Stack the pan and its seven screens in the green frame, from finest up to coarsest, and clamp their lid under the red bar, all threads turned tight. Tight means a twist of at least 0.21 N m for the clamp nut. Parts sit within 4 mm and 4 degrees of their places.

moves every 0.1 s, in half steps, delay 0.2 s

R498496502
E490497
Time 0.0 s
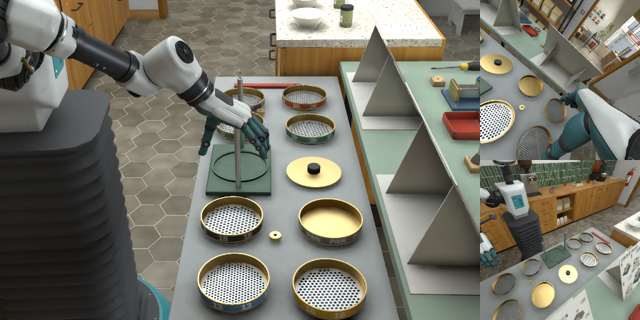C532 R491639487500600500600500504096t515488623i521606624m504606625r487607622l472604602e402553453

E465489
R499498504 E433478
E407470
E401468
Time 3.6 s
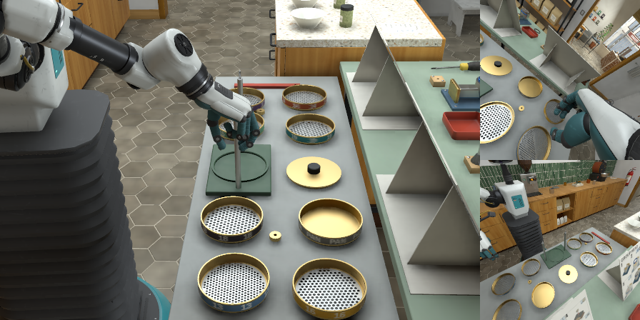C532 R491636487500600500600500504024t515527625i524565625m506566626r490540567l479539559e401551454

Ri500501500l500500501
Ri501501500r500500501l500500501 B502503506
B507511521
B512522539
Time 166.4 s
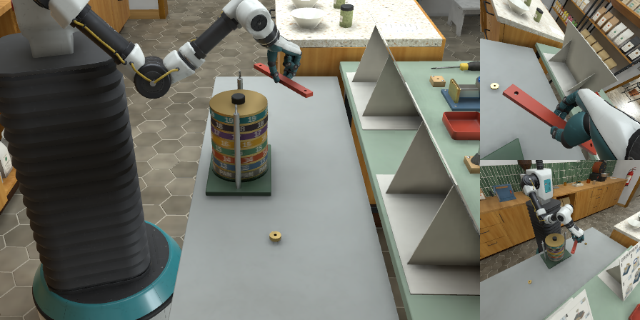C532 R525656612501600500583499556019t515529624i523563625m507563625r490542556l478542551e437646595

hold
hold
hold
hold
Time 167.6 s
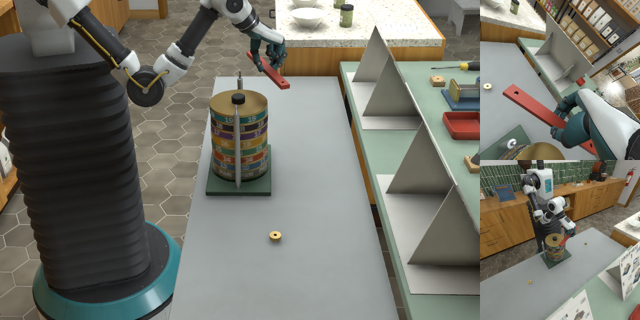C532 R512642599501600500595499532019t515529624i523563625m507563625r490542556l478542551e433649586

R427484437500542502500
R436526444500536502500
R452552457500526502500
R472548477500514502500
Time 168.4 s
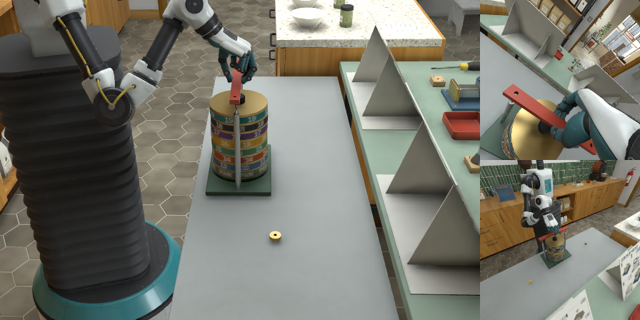C532 R494643582501600500600499496019t516529624i523563625m507563625r490542556l478542551e417651561

hold
hold
R500504502
R500510502
R500512504
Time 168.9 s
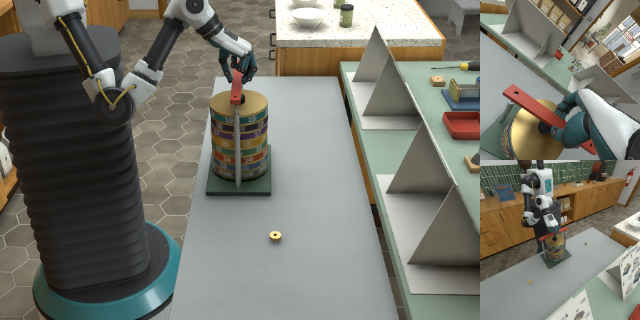C532 R494643582500600499600500496019t516529624i523563625m507563625r490542556l478542551e417651561

R500508504
R498506504
R498506502
R498504502
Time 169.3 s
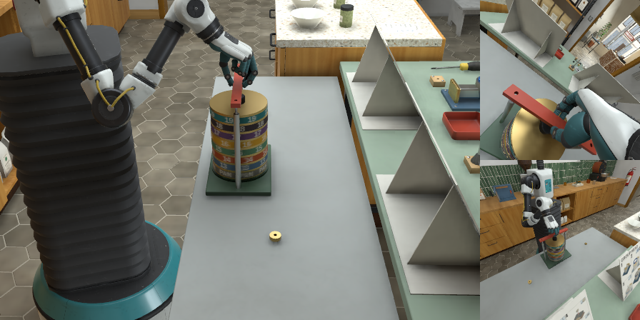C532 R494646582500600499600500496019t516529624i523563625m507563625r490542556l478542551e416652562

R498504502
hold
hold
hold
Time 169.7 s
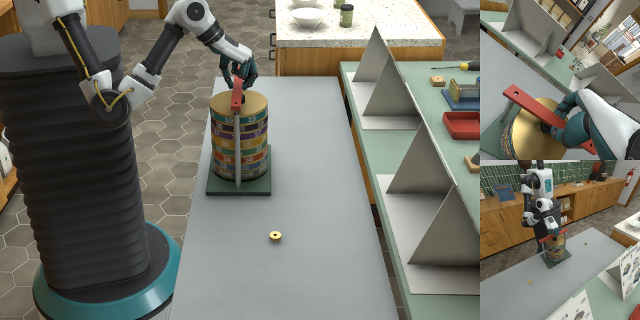C532 R494648582500600499600499496019t516529624i523563625m507563625r490542556l478542551e414653562

hold
hold
R500496504
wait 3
R498504502
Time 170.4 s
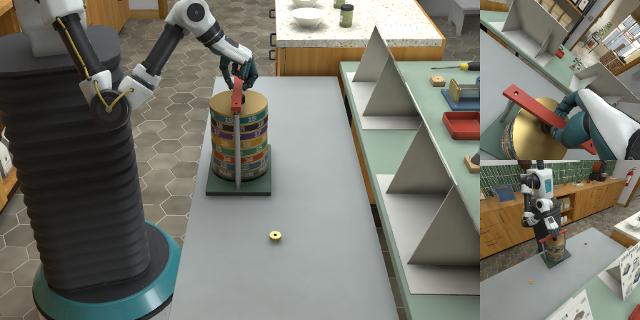C532 R494648582500600499600500496019t516529624i523563625m507563625r490542556l478542551e414653562

R498512502
R498516502
R500512504
R498508504
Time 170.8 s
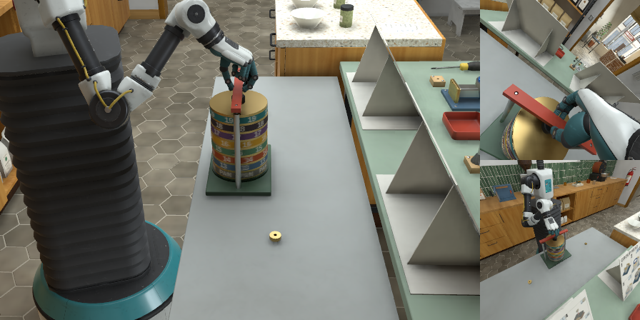C532 R494650582500600499600500496019t516529624i523563625m507563625r490542556l478542551e413653562

R498506504
hold
hold
R498500502t502515496i499493498m499493497r500501500
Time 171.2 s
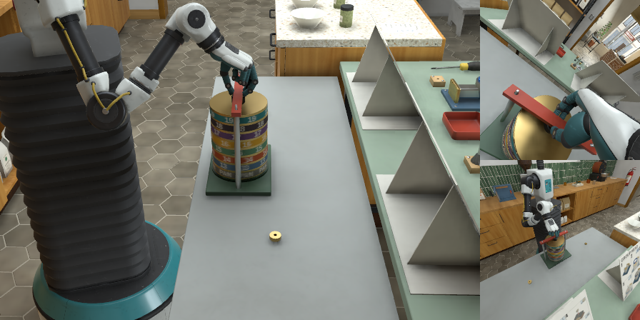C532 R494652582500600499600500496019t516529624i523563625m507563625r490542556l478542551e412654563

Rt501505499i500498499m500497499r500501500
R498498502t500499500i500501500m500501500r500499500
Rt500497500i500503500m500503500r500499500
Rt500495500i500505500m500505500
Rt500491500i500510500m500511500r500499504l500499504
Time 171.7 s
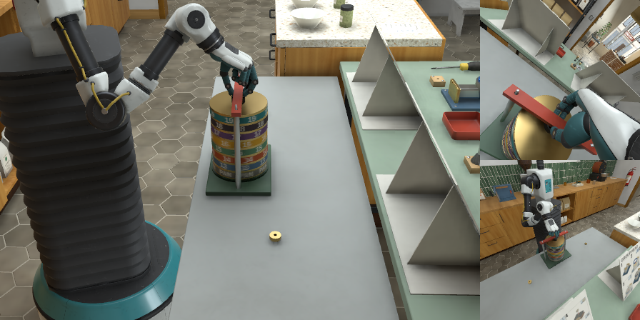C532 R494652582501600499600499496021t516528624i524564625m506563625r490543556l478542551e411654562

R500496504t500494500i500508500m500508500l500499503
Rr500499507l501498506
Ri500501500l500500503
Rr500499504l500500503
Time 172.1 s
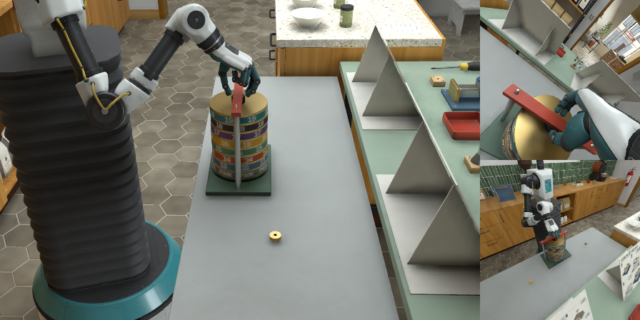C532 R494652582500600499600500496038t515520624i524573625m506573625r490541559l478541554e411654563

Rr500500502l500500502
Rr500500502
hold
Rl500500501
hold
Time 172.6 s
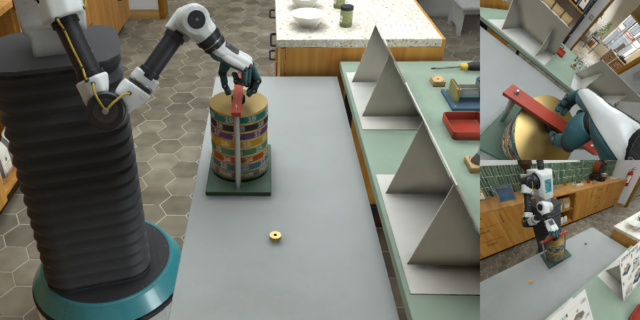C532 R494652582500600499600500496040t515519624i524574625m506574625r490540566l478540558e412655563

hold
R498464502l501499501
R498434502
R498434502
R498460502
R498482502
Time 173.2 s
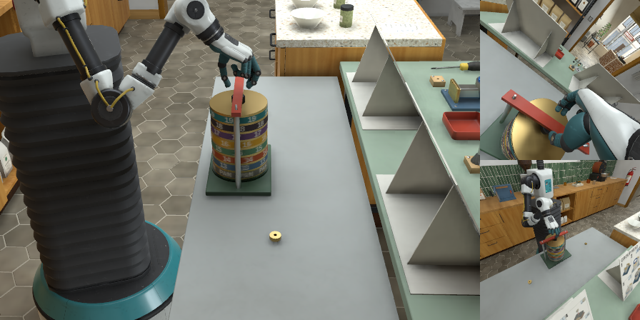C532 R494645582501600499600499496040t515519624i524574625m506574625r490540566l479539560e415653562

hold
hold
hold
Ri500501500m500499500
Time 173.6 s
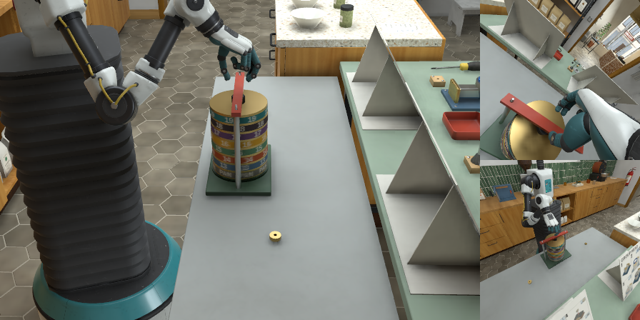C532 R494642582500600499600499496040t515519624i524574625m506574625r490540566l479539560e419651561

Rt499493502i498509502m499491496
Rt499482501i495521501m499478480
Rt500474499i494526499m499472461
Rt500476497i494521496m500481457
Ri498511497m500495474
Ri497504499m501498491
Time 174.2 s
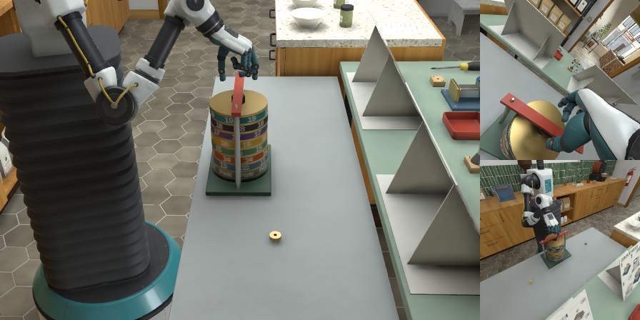C532 R494642582500600499600499496055t515503626i519594627m505550603r490540566l479539560e419651561

Ri499504499m501500496
hold
hold
hold
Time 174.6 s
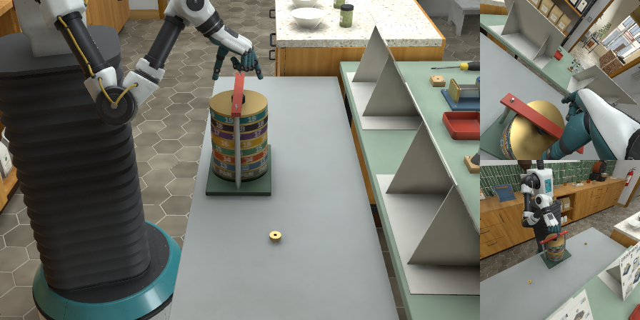C532 R494642582500600499600500496071t515488623i515605624m506543577r490540566l479539560e419651561

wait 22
R533502471500502500500t500504501i499496501
R568508439500504500500t500517502i499482502
R590518415500506500500
R588526415t500513500i500487500
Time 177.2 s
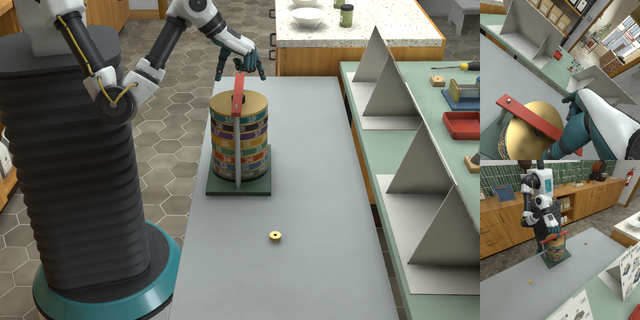C532 R498642579500600499600500496068t515490624i515603624m506544574r490540566l479539560e419649559

R583542422500506498500t500509500i500490500
R574558430t500510500i500489500
R563578444500504498500t500502500i500497500
R550582453500504498500t501506500i501495500m500500499r500500499l500500499
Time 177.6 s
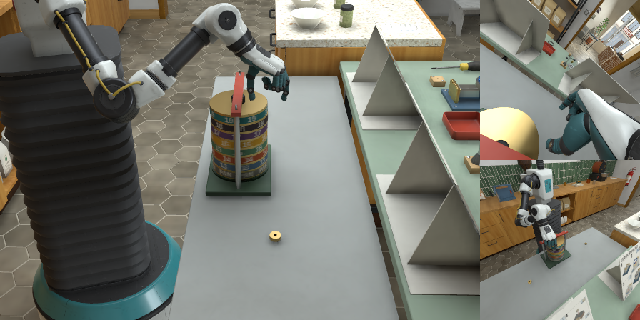C532 R515649562500600499600500492041t515508625i515583626m506544574r490540566l479539560e422641549

R529558471t500502500i500496500m500499500r499500500
R511524487i500495500
Rt500503500r500500501
Rt500504500
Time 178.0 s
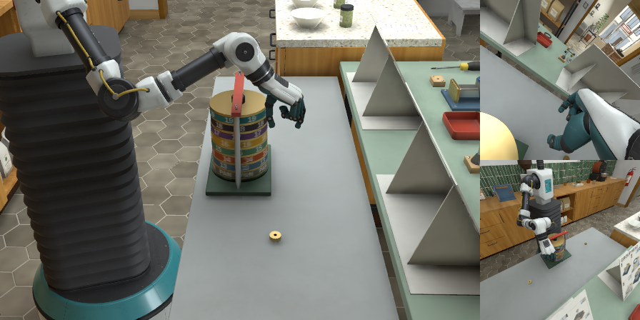C532 R523663554500600500600500491031t515514625i515577626m506543574r490540566l479539559e424642552

Rt500501500i500498500
Rt501508499i501491499m500500499r500500499 B502500495
Rt500502500i500500499m500501500r499500500l500500501 B509498480
Ri500503500r499500500 B518496463
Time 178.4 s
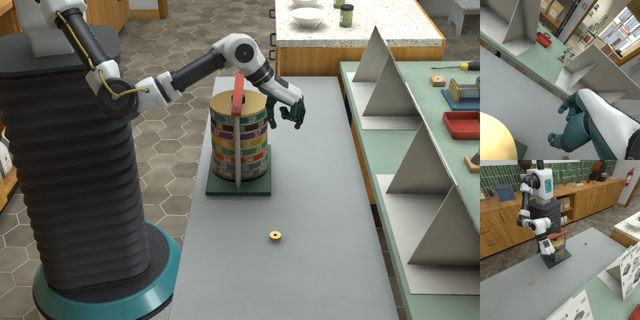C532 R523663554500600499600500490027t515517625i515574626m506543574r490540566l479539559e424642552

Rr500500501 B523495452
Rt500499500r501500500 B522496454
B516497467
hold
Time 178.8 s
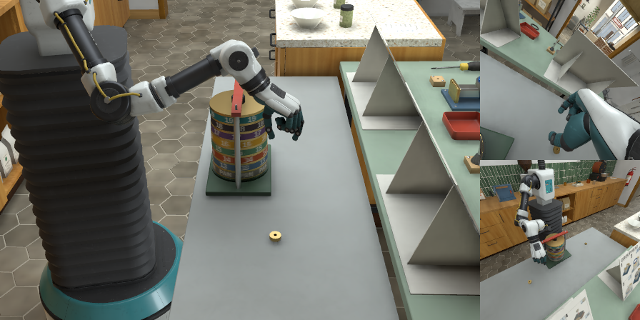C532 R521663541500600499598499481026t515519625i515575625m506544574r490540566l478539560e422642547

hold
hold
hold
hold
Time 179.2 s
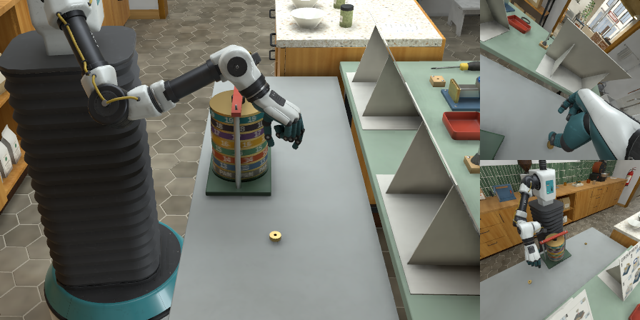C532 R520663532500600499597500476026t515518625i515575625m506544574r491540566l479539560e420642544

hold
hold
hold
hold
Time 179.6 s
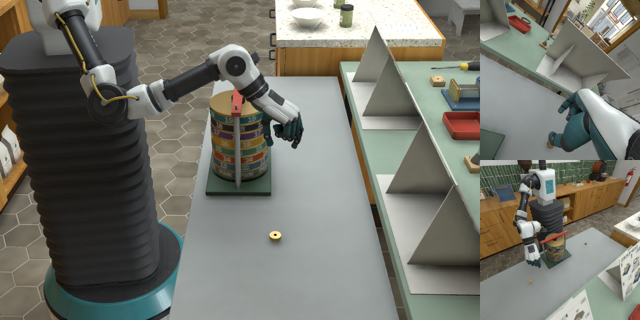C532 R520663532500600499597500476026t515518625i515575625m506544574r491540566l479539560e421642545

R492534475500502500500
R487574448500504500500
R482600428
R482598428500504498500
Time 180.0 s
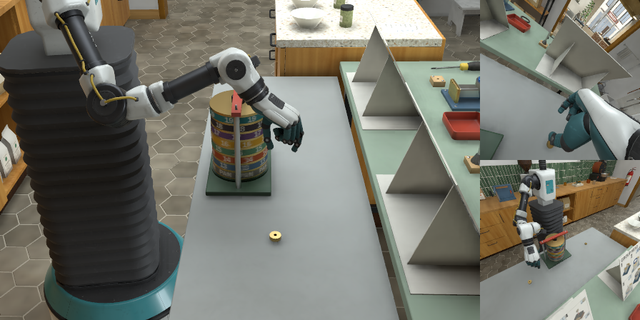C532 R519667529500600499597500475026t515518625i515575625m506544574r491540566l479539560e420642544

R482596430500504498500
R483596432500506500500
R485580442
R489562457500504500500
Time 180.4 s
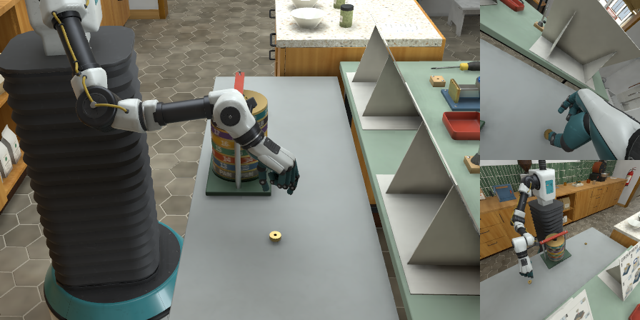C532 R516687515500600500596500473026t515518625i515575625m506544574r491540566l479539560e415642541

R494532477
hold
R499498502
hold
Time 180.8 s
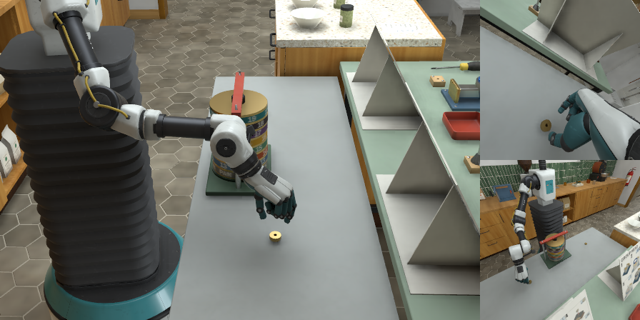C532 R514698507499600500596501470026t515518625i515575625m506544574r491540566l479539560e416643542

hold
R499530502
R500562502500500498500
R499574504
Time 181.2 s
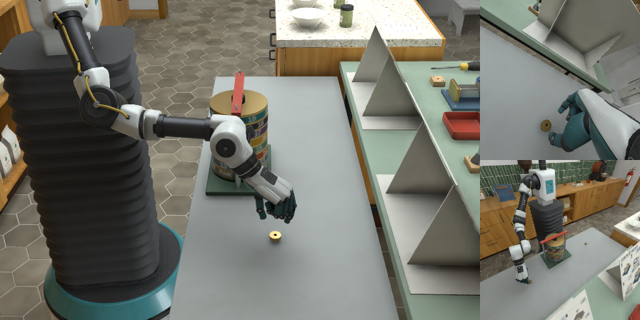C532 R515699507500600500595500470026t515518625i515575625m506544574r491540566l479539560e416643543

R500554502
R499530502
hold
hold
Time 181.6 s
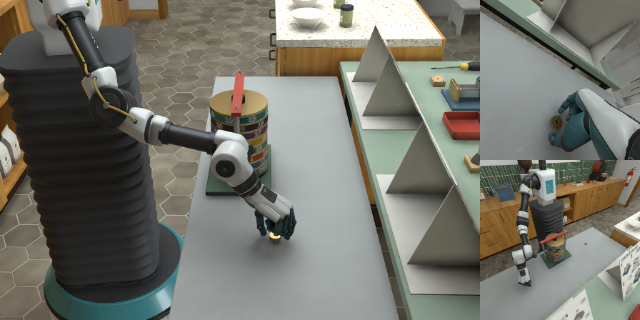C532 R515712508500600500596500470026t515518625i515575625m506544574r491540566l479539560e420645548

Rt500506500i500495500
hold
Rt500506500i500495500
Rt500505500i500495500
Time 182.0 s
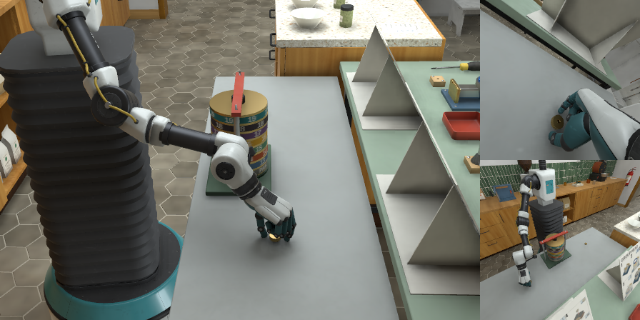C532 R515712508501600500596500470025t515520625i515574625m506544574r491540566l479539560e421645549

Rt500505500i500495500
Rt500505500i500495500
Rt500505500i500495500
Rt500505499i500495499l500500499
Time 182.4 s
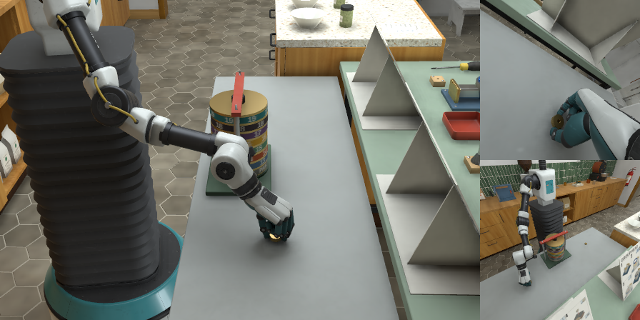C532 R515712508500600500596500470014t515527625i515567626m506544574r491540566l479539560e421645549

Rt501512496i502488496m500500497r500500498l500501498
Rt502519493i503481493r500500497l501500497
Rt502520493i503481493m500500497l501501497
Rt501521494m500500497r500500497
Rm500500497r500500497l501500498
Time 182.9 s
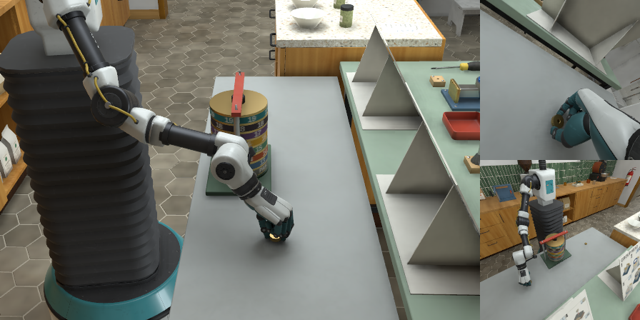C532 R515712508500600500595500470011t515529624i516565625m506544572r491540564l479539558e421645549

Rt502520494m500500497l500500498
Rm500500497r499500497l500500498
hold
Rm500500497r500501497l500501498
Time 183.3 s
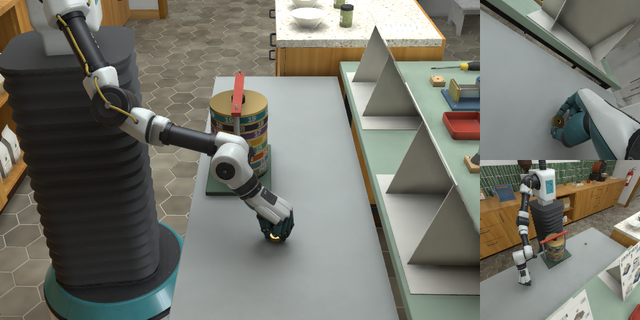C532 R515712508500600500595500470011t515529624i516565625m507544568r491540561l479540555e421645549

hold
R498496500m500500497r500501498l500501498
hold
hold
R496494501m500501499r500501499l500501499
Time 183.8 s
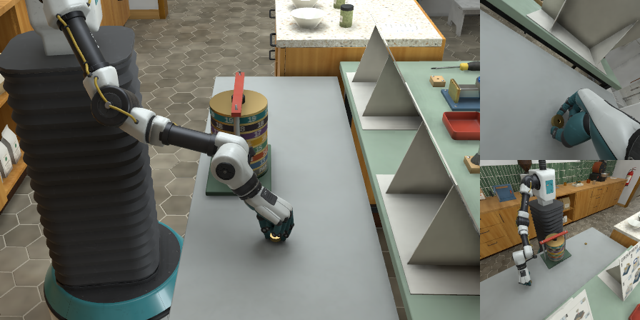C532 R515712507500600500596500470011t515529624i516565625m507544564r490541557l479541552e421645549

hold
hold
R499460504498498500500r499501499
R500426508498494500500
